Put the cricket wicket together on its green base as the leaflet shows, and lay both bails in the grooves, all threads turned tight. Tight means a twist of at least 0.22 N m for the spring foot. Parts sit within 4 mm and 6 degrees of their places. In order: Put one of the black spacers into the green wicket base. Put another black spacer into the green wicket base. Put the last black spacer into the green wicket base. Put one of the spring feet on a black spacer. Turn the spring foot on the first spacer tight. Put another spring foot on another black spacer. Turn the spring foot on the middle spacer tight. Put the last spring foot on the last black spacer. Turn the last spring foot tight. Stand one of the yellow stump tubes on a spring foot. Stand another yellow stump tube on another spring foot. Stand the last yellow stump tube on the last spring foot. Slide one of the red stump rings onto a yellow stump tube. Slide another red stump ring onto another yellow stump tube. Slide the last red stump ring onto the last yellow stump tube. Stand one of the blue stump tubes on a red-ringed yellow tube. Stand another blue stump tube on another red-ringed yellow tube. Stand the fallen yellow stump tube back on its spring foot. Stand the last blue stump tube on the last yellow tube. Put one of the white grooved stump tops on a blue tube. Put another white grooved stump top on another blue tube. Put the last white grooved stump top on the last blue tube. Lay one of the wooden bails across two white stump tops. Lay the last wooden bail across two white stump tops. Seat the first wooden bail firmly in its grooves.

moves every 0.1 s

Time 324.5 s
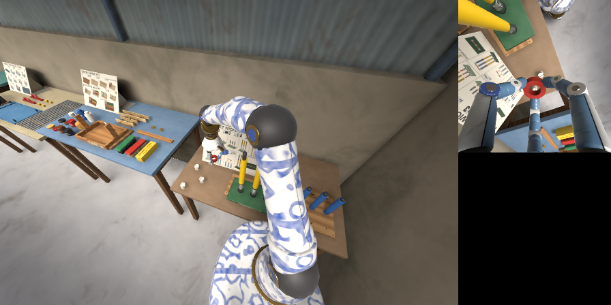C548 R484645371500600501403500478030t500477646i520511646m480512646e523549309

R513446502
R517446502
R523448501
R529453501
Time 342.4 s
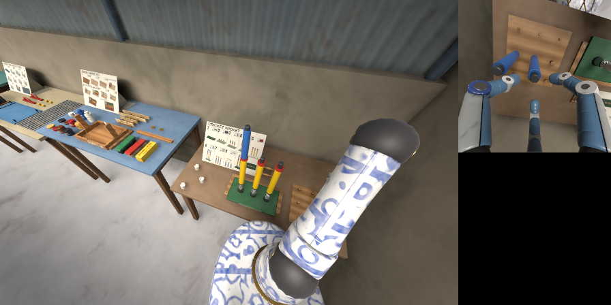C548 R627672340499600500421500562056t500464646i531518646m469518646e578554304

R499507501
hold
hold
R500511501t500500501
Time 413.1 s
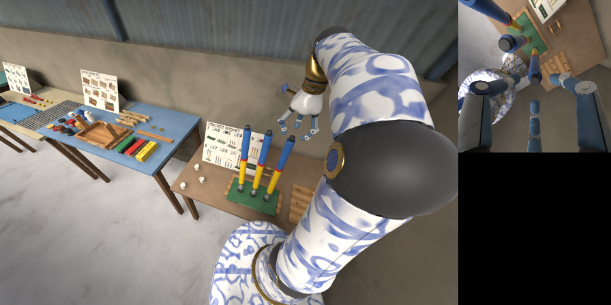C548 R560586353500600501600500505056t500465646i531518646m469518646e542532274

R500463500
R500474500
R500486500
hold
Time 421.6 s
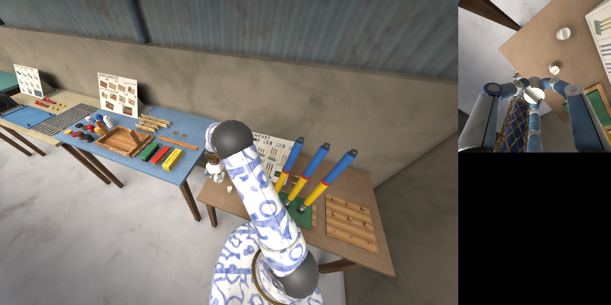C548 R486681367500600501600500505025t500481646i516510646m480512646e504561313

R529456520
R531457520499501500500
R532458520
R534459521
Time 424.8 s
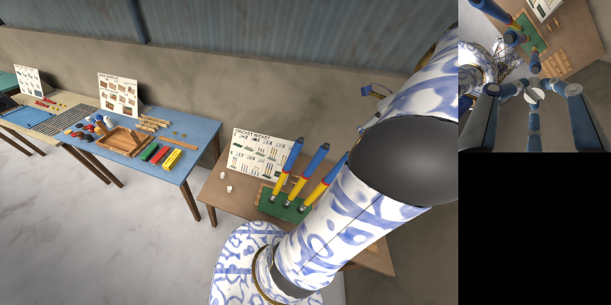C548 R609580332500600501600500500025t500481646i516510646m480511645e551534277

R508501487t500519490i478487486m522486487
Rt500515493i483489490m517489491
R500500500
hold
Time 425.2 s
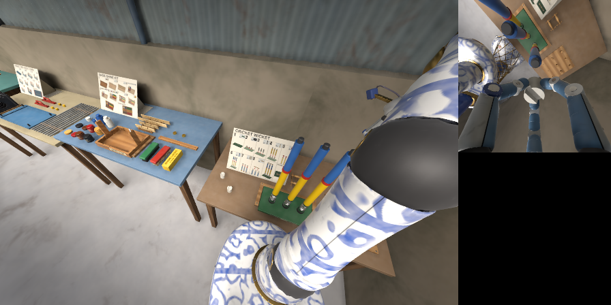C548 R610581330500600500600500500025t500480646i516510646m480511646e551533276

hold
hold
R495503509500501500500
R491508517
R492513518500502500500
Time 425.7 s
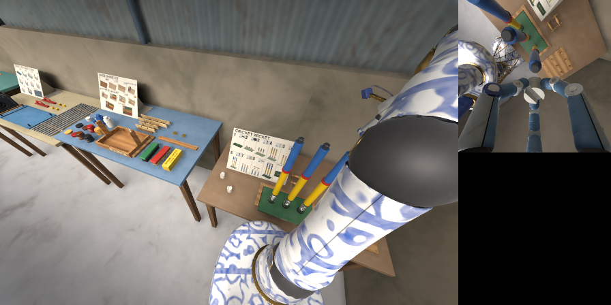C548 R608582333500600500600500499025t500480646i516510646m480511646e551534277

R495516512500502500500
R497515505
R499512502
R500511500
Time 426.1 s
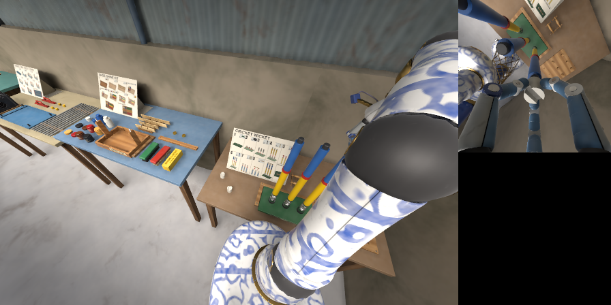C548 R607588337500600500600500498025t500480646i516510646m480511646e551534278

R500511500
R500511500
R500510500
R500506500
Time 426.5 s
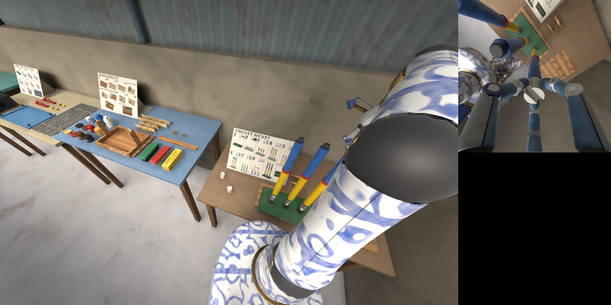C548 R607593337500600500600500498025t500480646i516510646m480511646e551534278

R500502500
Rt500516492i482489490m519489490
Rt500518491i479487488m522487488
Rt500515493i483490491m518489491
Rt500505498i494496498m506496498
R500500500t500499500i501500500m499500500
Rt500499500i501501500
Rt500498500i501501500m499501500
Rt500498500i502501500m498501500
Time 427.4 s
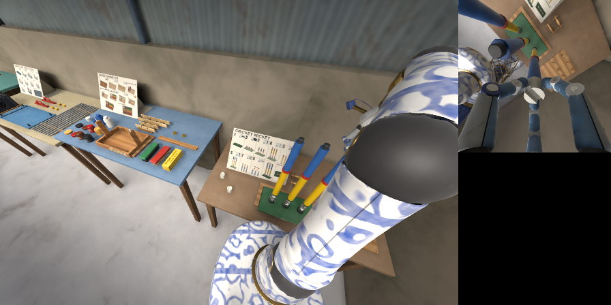C548 R607593337500600500600500498030t500478646i518511646m478512646e551534278

Rt500493500i506503500m495503500
Rt500488500i512506500m490506500
Rt500489500i511506500
Rt500493500m495503500
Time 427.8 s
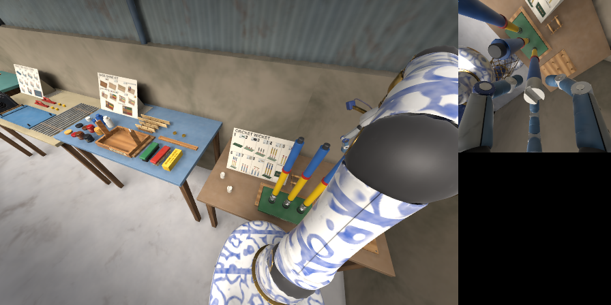C548 R607594337500600500600500498050t500467646i527516647m470517646e551534278

Rt500497500
R500499500
R500491500
R500480499
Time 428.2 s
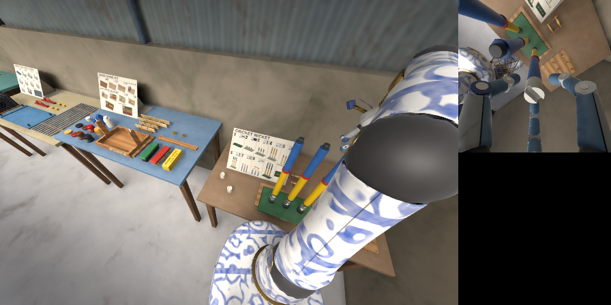C548 R607592337500600500600500498055t500464646i531517646m469518646e551534278

R497474500
R493474501
R480478504
R466484506
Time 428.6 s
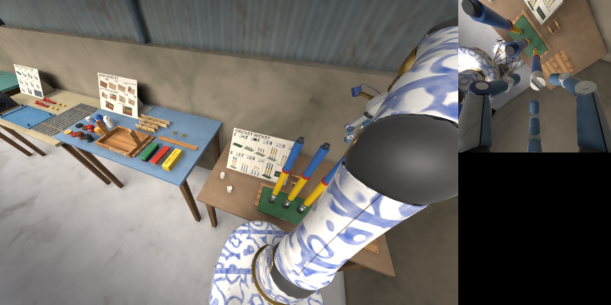C549 R603582337500600500600500498056t500464646i531517646m469518646e550533277

R454490509
R448494511
R446498512
R447501513
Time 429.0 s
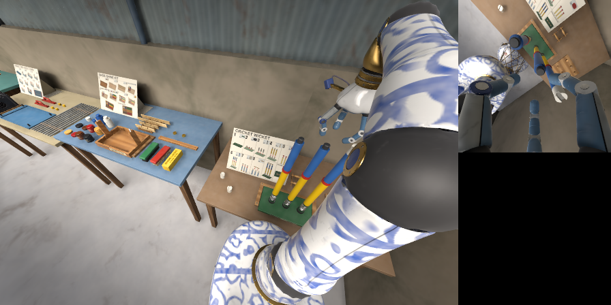C548 R582579342501600500600499498056t500464646i531517646m469518646e546532270

R447505515
R448509518
R449512519
R450514520
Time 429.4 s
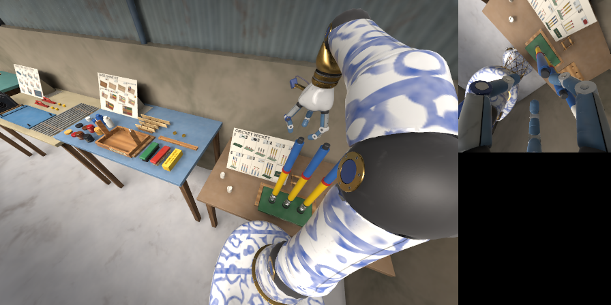C548 R560582349501600500600499498056t500464646i531517646m469518646e543532270

R452517522
R454520523
R455523524
R457526525
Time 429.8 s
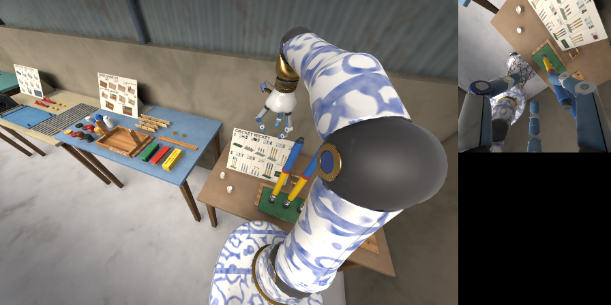C548 R540591358501600500600499498056t500464646i531517646m469518646e540533277

R460529526
R462531526
R465533526
R467536526
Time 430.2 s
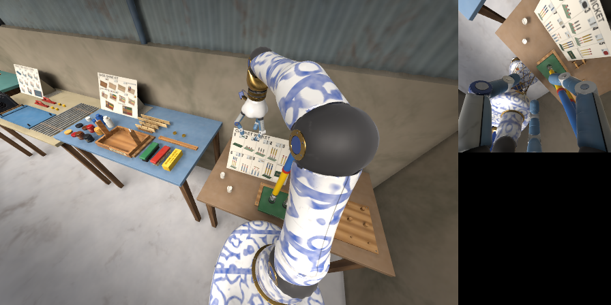C548 R523604369500600499600500498056t500464646i531517646m469518646e535536288

R469540526
R471541525
R474543524
R476545523
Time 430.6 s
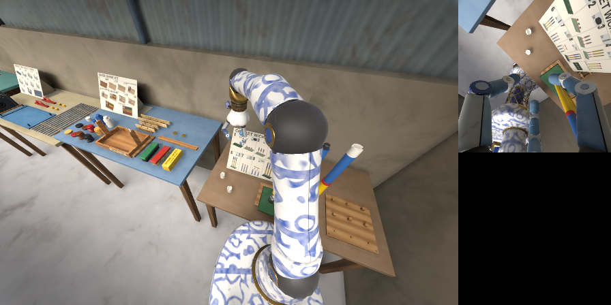C548 R510621379500600499600500498056t500464646i531517646m469518646e529543301

R479547522
R481548520
R482549519
R484551518
